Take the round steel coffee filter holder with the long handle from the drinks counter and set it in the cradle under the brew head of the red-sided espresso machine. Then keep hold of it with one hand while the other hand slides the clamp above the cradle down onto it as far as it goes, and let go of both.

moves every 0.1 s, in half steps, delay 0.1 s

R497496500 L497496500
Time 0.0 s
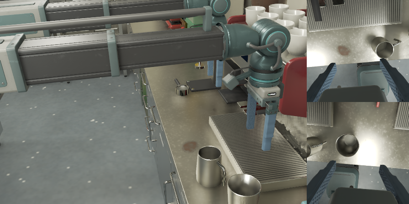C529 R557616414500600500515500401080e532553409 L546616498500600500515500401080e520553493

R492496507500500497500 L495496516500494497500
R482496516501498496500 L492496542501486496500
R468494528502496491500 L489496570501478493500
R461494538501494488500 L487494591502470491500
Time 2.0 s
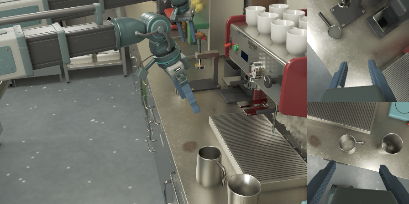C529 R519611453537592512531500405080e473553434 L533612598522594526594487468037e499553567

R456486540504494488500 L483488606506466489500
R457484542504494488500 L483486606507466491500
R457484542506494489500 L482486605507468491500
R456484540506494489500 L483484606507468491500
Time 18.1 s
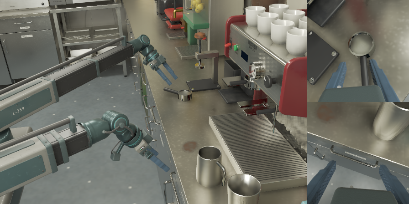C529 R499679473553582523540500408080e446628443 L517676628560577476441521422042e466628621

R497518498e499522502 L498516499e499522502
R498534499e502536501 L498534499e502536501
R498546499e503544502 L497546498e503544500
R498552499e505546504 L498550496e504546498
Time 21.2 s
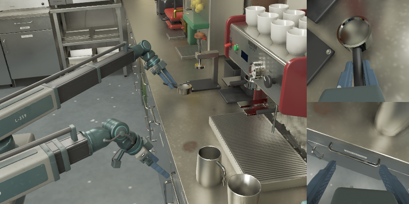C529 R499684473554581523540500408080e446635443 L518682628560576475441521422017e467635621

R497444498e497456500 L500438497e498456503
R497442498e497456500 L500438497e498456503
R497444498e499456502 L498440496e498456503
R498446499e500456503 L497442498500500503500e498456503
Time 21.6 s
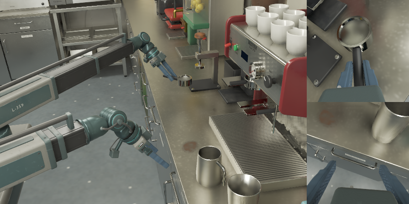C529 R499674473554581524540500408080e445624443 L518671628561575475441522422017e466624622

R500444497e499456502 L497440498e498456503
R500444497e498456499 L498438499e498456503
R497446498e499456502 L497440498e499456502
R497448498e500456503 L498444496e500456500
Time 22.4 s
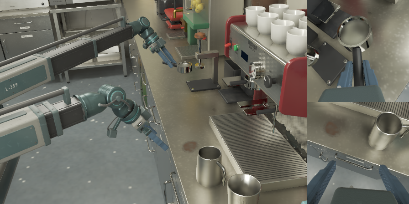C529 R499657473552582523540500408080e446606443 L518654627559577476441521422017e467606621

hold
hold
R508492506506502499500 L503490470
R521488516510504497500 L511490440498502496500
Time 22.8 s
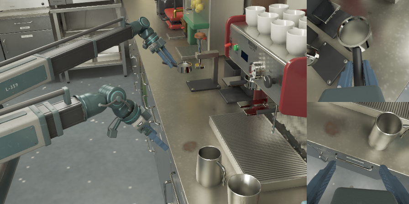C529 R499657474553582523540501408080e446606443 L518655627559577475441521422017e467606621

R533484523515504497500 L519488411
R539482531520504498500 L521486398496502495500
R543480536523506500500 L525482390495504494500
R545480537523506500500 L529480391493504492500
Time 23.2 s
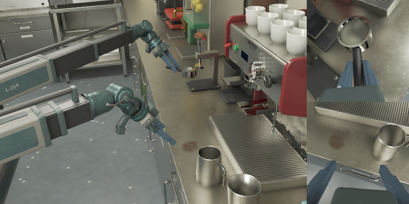C529 R507655480555578531537511408080e451606445 L523654608560575474440521423017e469606607

R546478538524504501500 L532478393492502491500
R548476540527504501500 L535476393493502489500
R551474542528504504500 L538476393493504489500
R550474544529504505460 L543478396492504491500
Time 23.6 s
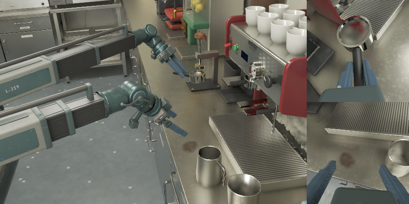C529 R517651489555572543533529410080e461606447 L530651586564570469440521423017e473606588

R554472545531502506460 L547482400493504492500
R554470545531502509460 L551486403
R556470549533500510460 L557488405498502496500
R558468550533500513500 L561490408
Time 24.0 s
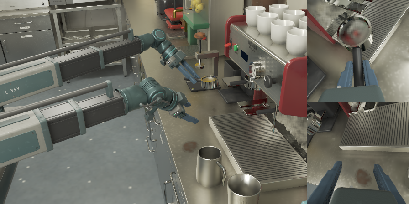C529 R529646499552564557529550418051e473606449 L542649565565567466439521424017e480606571

R559466551533500516500 L565492416497504498500
R558466550534498519500 L569492424
R556466549532498520500 L572492434
R553464549531496522500 L572492440
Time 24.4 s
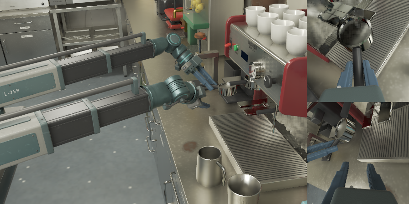C529 R542640511544554572521571433033e490606453 L557649548565567464437521425017e493606557

R550466547528496522500 L571492448
R548466542527496521500 L568492459
R535472533521496519500 L555490472
R524478521513496513500 L538490481
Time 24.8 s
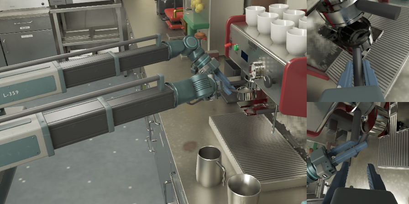C529 R553634521534544583510586450033e508606456 L572649538565567464437521425017e508606548

R510484510508498506500 L517490491
hold
R497494498500500500500
hold
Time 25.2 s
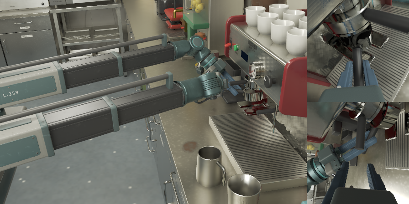C529 R556633523531542585506589454033e514606458 L576649536565567464437521425017e513606547

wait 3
L497492498
hold
hold
R507492498503500500500 L501498496502500501500
R517490498 L503504492505500504500
R526490500 L505508491506500505500
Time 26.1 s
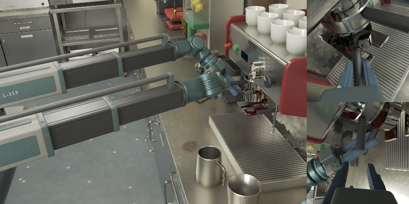C529 R557632523531541586507589455033e514606458 L576649536564569465437521425017e513606546

R530492501 L503508492508500506500
R532492502 L501508496506500505500
R529492502 L500506497504500505500
R526494502 L500504497504500505500
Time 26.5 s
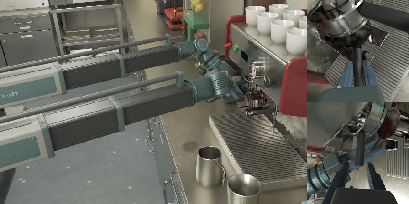C529 R564632524531541586507589455033e522606458 L577653535559574469436521426017e517606543

R523494503500500500500 L498502499503500502500
R514494501 L497496498502500501500
hold
hold
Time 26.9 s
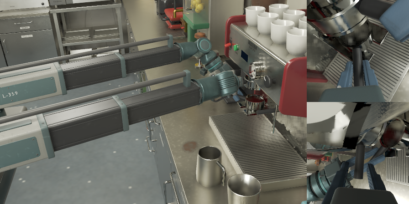C529 R568632525531541586507589455033e526606459 L578654535558576471435521427017e518606542

R497494498500502500467
hold
R497494498500500500500
hold
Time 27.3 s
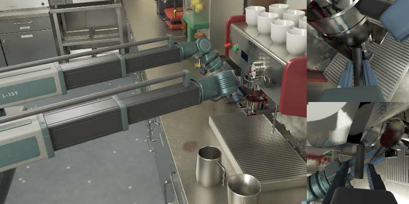C529 R568632524532541586506589455029e525606459 L578654535558576471435521427017e518606542

hold
hold
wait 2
R498504499494498501500
R498520499486498499500
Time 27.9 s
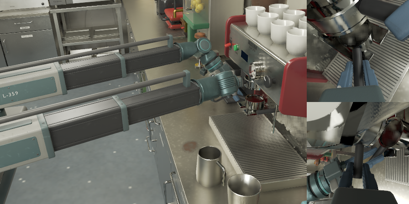C529 R568632524531541586507589455015e525606459 L577654535558576471435521427017e518606542

R498538499477496500500 L500494497
R498546499473494499500
R498546499472494501500
R498544499473494502500
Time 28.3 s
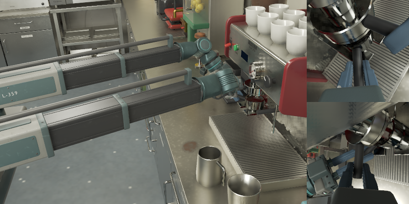C529 R568640524529553579509581442016e527606462 L577654535557577471435521427017e519606542

R498536499476494502500
R498528499480496502500
R498522499483498502500
R498518499486498502500
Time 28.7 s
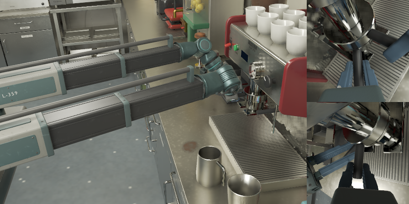C529 R568647524526566571510571430016e529606467 L577654535557577471435521427017e519606542

R498510499492498501500
R498502499
L498494499
hold
R498500499497500500514 L498496499500500500512
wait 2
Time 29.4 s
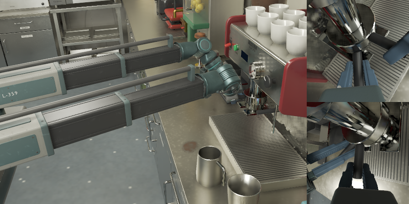C529 R568649524525568569510569428015e530606468 L577654535557576471435521427017e519606542

hold
hold
hold
R497496498 L496494499
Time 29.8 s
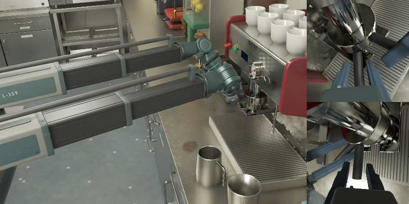C529 R568649524525569568510568428029e530606469 L578654535557576471435521427029e519606542

R485494496 L490488503499500494500
R469490494503500500500 L482478506496500489500
R451488492506500499500 L469474514493500487500
R437488489504500498500 L460474522494500488500
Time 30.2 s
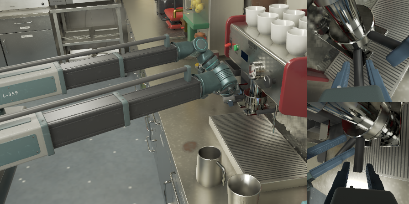C529 R564649523525568569510569428029e527606468 L575652536561573469436523426029e515606543

R426492481499502494500 L446480534496500492500
R418496472496502489500 L434486540496500495500
R415500462491500483500 L426490546
R421502459486500479500 L426492549
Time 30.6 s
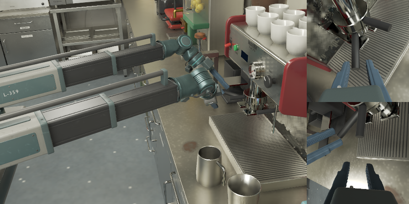C529 R548648519530567568514567427029e510606464 L563649544565568467437524426029e502606550

R435502462485500481500 L438494540
R454502472488500486500 L454496530
R475500483493500492500 L475496516
hold
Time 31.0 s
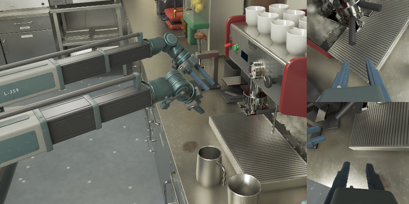C529 R535649512538569562522558421029e491606460 L551649553565568467438524426029e490606558

hold
hold
hold
hold
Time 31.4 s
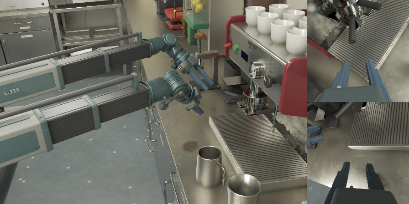C529 R535650512538569561522558421029e490606460 L551649553565568467438524426029e490606558

hold
hold
hold
hold
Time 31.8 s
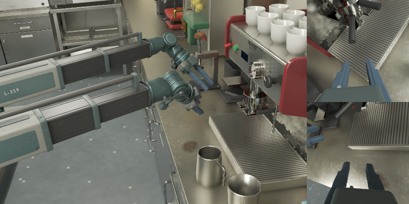C529 R535650512538569561522558421029e490606460 L551649553565568467438524426029e490606558

hold
hold
hold
hold
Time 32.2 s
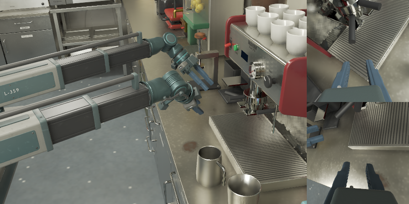C529 R535650512538569561522558421029e490606460 L551649553565568467438524426029e490606558

done
